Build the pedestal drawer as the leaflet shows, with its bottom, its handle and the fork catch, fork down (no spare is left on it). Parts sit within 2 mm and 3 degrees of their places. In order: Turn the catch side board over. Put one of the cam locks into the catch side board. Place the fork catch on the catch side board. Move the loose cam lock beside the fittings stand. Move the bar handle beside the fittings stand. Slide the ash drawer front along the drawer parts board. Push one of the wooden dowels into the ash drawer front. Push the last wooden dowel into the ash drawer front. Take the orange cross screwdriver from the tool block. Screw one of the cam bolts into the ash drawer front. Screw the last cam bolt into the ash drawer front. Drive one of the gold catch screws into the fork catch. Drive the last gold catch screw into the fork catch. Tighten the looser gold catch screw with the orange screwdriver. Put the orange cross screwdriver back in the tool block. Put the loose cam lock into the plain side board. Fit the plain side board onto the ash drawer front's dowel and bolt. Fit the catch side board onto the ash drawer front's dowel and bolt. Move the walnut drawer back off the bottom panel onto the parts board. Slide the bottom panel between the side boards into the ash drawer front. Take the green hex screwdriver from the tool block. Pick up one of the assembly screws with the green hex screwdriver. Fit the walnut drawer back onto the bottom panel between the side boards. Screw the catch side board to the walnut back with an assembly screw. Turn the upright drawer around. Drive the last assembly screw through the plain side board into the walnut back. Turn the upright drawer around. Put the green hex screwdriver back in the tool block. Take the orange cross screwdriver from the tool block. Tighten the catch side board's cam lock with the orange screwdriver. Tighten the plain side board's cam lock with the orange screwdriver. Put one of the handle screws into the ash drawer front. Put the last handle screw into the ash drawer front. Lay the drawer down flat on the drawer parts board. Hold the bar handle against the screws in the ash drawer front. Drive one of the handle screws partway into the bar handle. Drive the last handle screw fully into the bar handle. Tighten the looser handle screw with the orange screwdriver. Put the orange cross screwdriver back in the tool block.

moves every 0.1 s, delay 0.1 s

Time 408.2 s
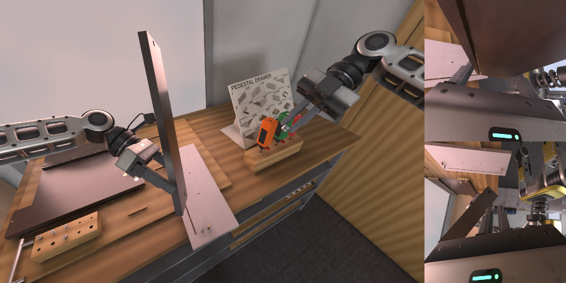C542 R543557324428562469557527422012e616539280 L480584308579554472503450413087e389539272

R464529486490510511500
R461532485490510511500
R460532485490510512500
R460532486490510512500
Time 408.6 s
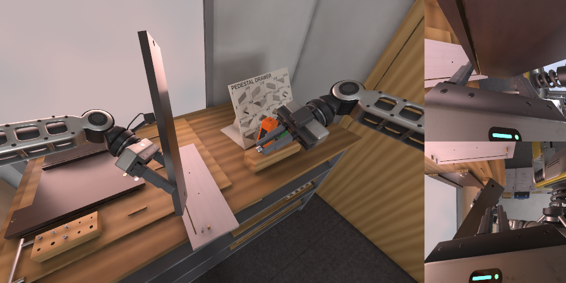C542 R528569318414543472540522411012e618546275 L480584308579555472503450413087e389539272

R461532486490510511500
R461532486490510511500
R462531486490510511500
R463529487491509510500
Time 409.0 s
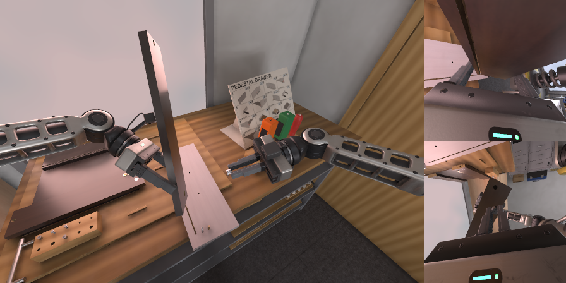C542 R510583312405524481522512403012e615557274 L480584308579555472503450413087e389539272

R465526489493508509500e482538492
R469518492495506506500e481535492
R474510494497503503500
R481505497499501501500
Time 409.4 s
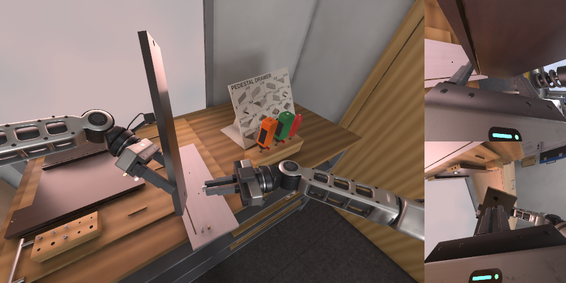C542 R494593307401510490511504401012e606574271 L480584308579555472503450413087e389539272

R488502498
hold
hold
R500500500
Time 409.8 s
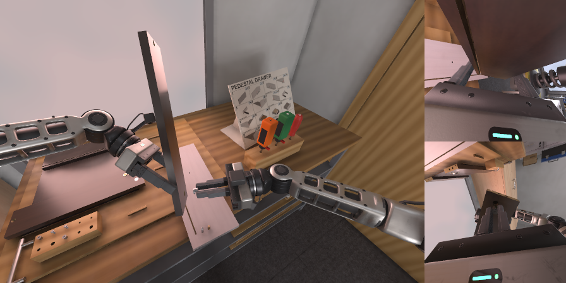C542 R491594307401510490511504401012e604575272 L480584308579555472503450413087e389539272

hold
hold
R498500500
R496500499
R493501499
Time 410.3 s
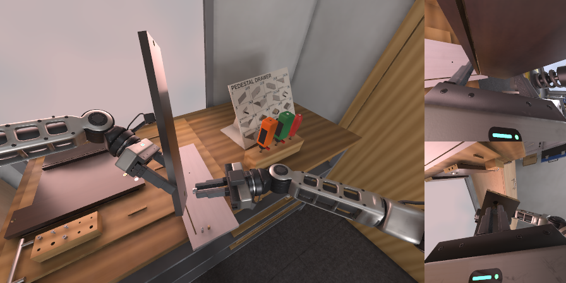C542 R491594307401510490511504401012e604576272 L480584308579555472503450413087e389539272

R492501499
R493501499
R495501499
R497501500
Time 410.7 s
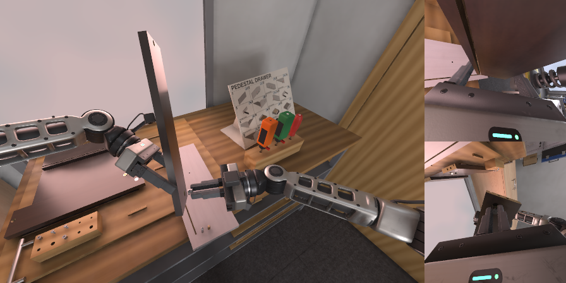C542 R488594306401510490511504401012e602577273 L480584308579555472503450413087e389539272

R498500500
R499500499
R499500498
R499501500
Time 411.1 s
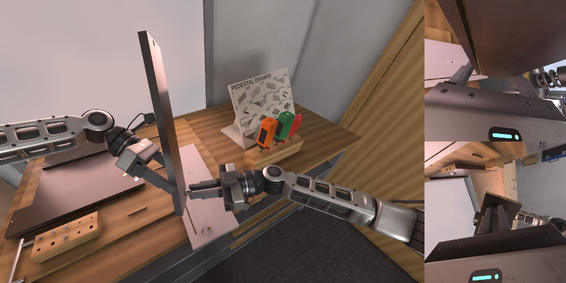C542 R487594306401510490511504401012e601577274 L480584308579555472503450413087e389539272

R499501501
R499499500
R499498499500501500500
R499500499
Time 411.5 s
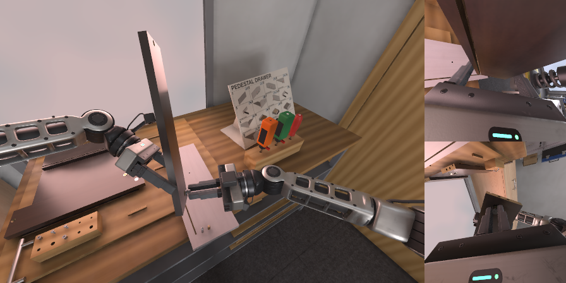C542 R486594306401510490511504401012e601577274 L480584308579555472503450413087e389539272

R499502500
R498501500
R498500500
R498499500
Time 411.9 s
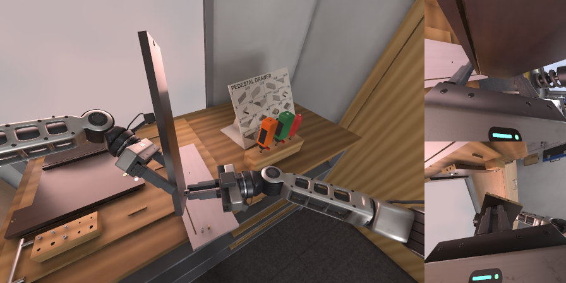C542 R486595306401510491510504401012e601577274 L480584308579555472503450413087e389539272

hold
R499500499
hold
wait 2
R500500500500499500510
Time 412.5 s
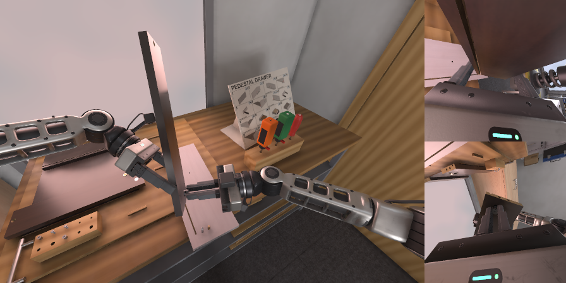C542 R485595306401510491510504401012e601578274 L480584308579555471503450413087e389539272

R500500500500499500509
hold
hold
hold
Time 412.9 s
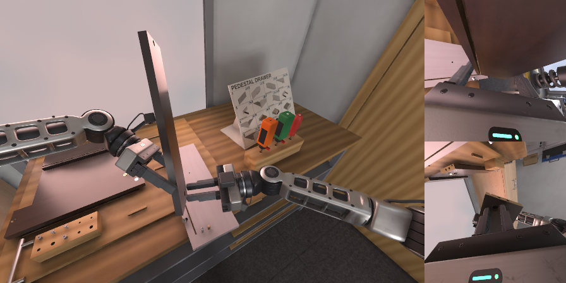C542 R485595306401510490511504401021e600578274 L480584308579554472503450413087e389539272

R502499500
R504499500
R506500500
R506500501
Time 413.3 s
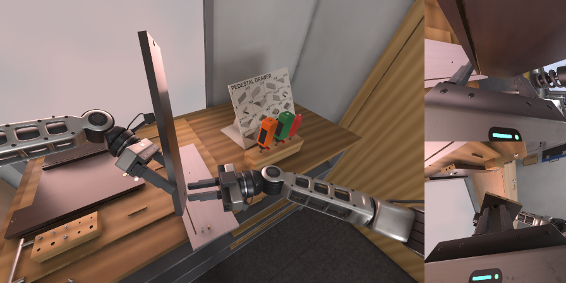C542 R486594306401510490511504401021e601577274 L480584308579554472503450413087e389539272

R505500501
R503500500
hold
hold
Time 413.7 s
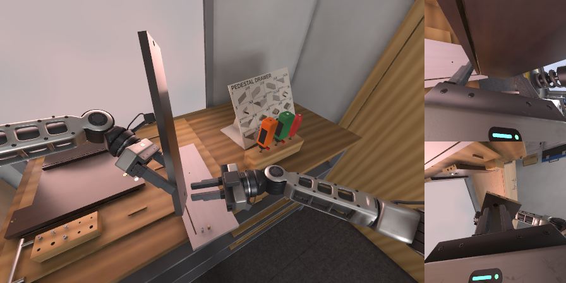C542 R488594306401510490511504401021e602577273 L480584308579555472503450413087e389539272

R500500500500500500479
hold
hold
hold
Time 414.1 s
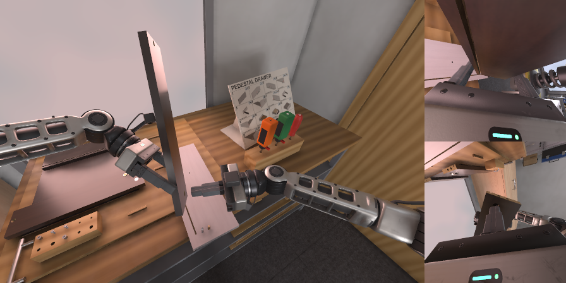C542 R488595306401510490511504401000e602577273 L480584308579555472503450413087e389539272

hold
R499500500
R497500499
R495500499
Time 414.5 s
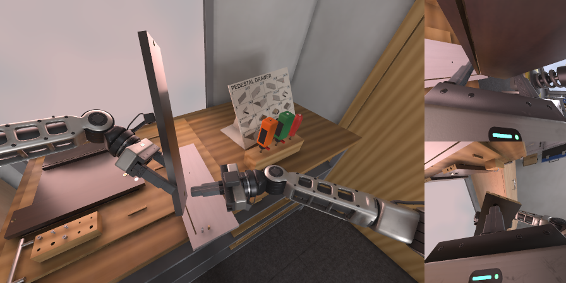C542 R488595306401510490511504401000e602577273 L480584308579555472503450413087e389539272

R493500499
R493501500
R494501499
R496501499
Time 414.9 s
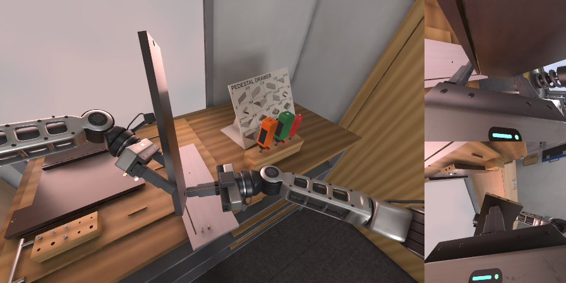C542 R485595306401510490511504401000e600578275 L480584308579555472503450413087e389539272

R497500499
R498500500
hold
hold
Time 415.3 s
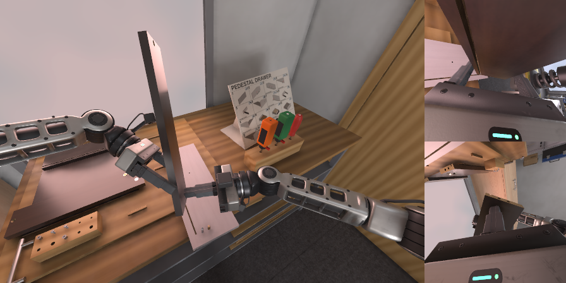C542 R484595306401510490511504401000e599578275 L480584308579555472503450413087e389539272

hold
R499500500
R498500500
R497500499
R497500499
R497500499 L501499500
hold
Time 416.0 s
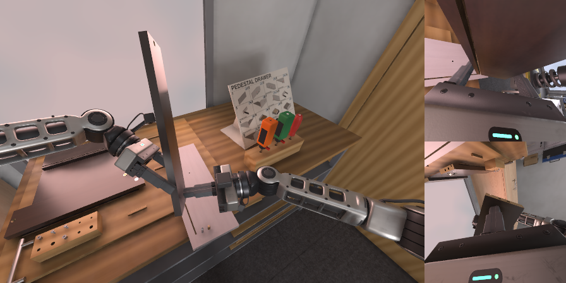C542 R483595306401510490511504401000e599578275 L480584308578555471504450413087e389539272

hold
R505499500 L495496502501499499500
R513498501501500500500 L486493505501498499500
R519498502503498500500 L471490509501498500500
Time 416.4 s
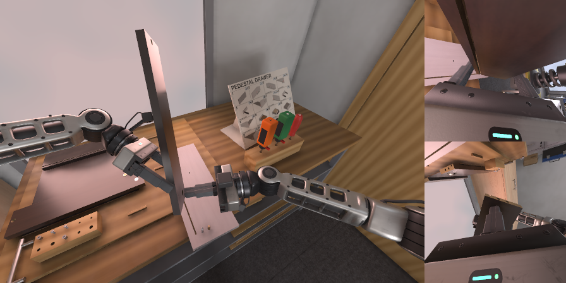C542 R485595306401510490511504401000e599578275 L478583308579555472504450413087e388538271

R519499502506495499500 L460487512500497500500
R513501503510492499500 L455484514500497500500e489492485
R506502502513489500536 L454485511501497500500e490491486
R502503502514488500500 L458488502501497500500e488493481
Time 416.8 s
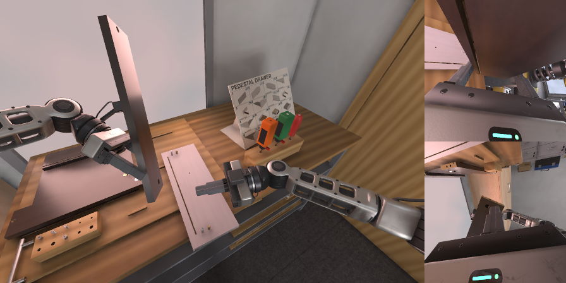C542 R491595307403513480522518404000e601576275 L458577314580555476508450414087e383536263

R502503502514488499500 L464493489500496500500e485495473
R502502502514488499500 L470500474501496500500
R502503502514488499500 L475505462501497500500
R502503502514488499500 L478507457500497500500
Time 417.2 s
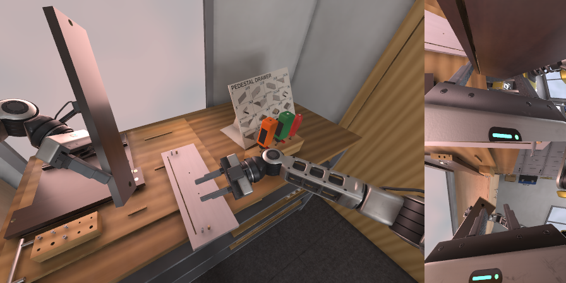C542 R492596308408520466539537416036e597575280 L444577304582555482514451414087e375534247

R502504502514488500500 L481507459500498500500
R502503502514488500500e490494514 L486505468500498500500
R502503502513488500500 L491503479
R502503503513487500500 L495502490
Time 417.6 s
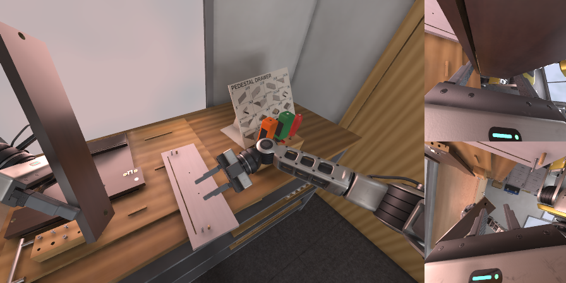C542 R493597309415528455553553434036e593573286 L438579290582555485517451415087e372534231

R503504503513487500500
R503504503513487500500
R503504503513487500500
R502503502513487500500
